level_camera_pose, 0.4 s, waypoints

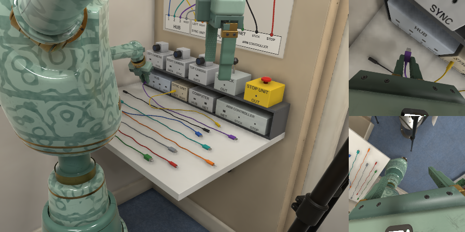R 85 160 575, 0 100 0, 10 0 -99, 110. L -128 529 1533, 21 87 45, 91 -1 -41, 16. Base. Camera 611, 2 43 90, 100 -4 0
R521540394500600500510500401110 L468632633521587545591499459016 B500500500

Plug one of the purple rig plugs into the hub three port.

L473635635533587537575500434000
